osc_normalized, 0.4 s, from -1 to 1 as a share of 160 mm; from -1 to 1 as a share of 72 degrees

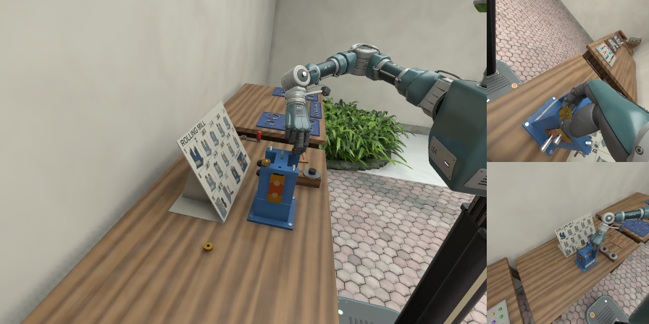R 443 -118 983, 1 0 -100, -30 95 0, 16, tips 16 31 124, 23 61 125, 6 64 125, -10 43 56, -22 42 51. Base. Camera 473 690 1362, 15 -86 -49, -97 -22 8

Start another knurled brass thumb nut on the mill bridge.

[-0.005, 0.000, -0.001, 0.002, 0.003, -0.399, 0.97, 0.000, 0.000, 0.000, 0.000, 0.000, 0.000, 0.000, 0.000, 0.000, 0.000, 0.000, 0.000, 0.000, 0.000, 0.000, 0.000, 0.001, 0.001]
